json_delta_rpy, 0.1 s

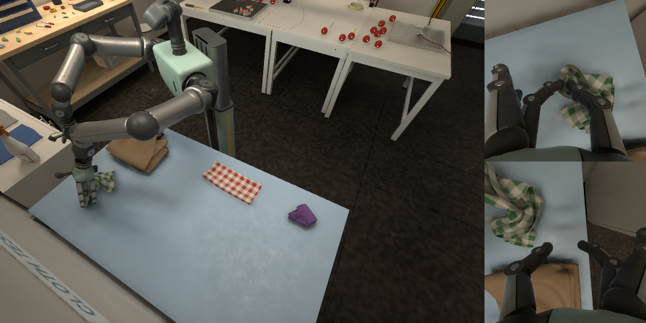R 659 -49 938, 20 6 -98, 33 -94 1, 40, tips 0 -29 145, 23 102 129, 0 28 146, -23 102 129. L 718 181 920, 48 2 -88, 4 -100 0, 0, tips 0 9 146, 23 -90 139, 0 -8 148, -23 -81 144. Base. Camera 451 1022 1824, -36 -48 -80, -80 60 0

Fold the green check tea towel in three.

{"left": {"position": {"x": -1.6, "y": 1.4, "z": 9.4}, "rotation": {"roll": -0.4, "pitch": -0.9, "yaw": 0.2}}}
